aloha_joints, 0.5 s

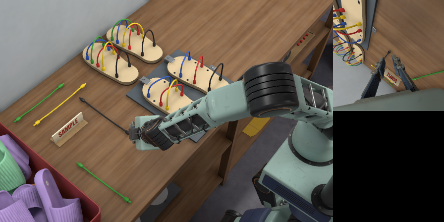R joints -74 42 -35 116 -46 19 44, 495 252 86, 58 -21 -78, -57 59 -58, 25. Torso joints 353. Base. Camera -46 761 1191, 38 -46 -80, -77 -63 0
[-1.295, 0.727, -0.602, 2.026, -0.810, 0.327, 0.769, 0.18, 0.353, 0.000, 0.000, 0.000]

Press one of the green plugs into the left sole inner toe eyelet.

[-1.523, 0.866, -0.760, 2.029, -1.297, 0.228, 0.492, 0.18, 0.353, 0.000, 0.000, 0.000]
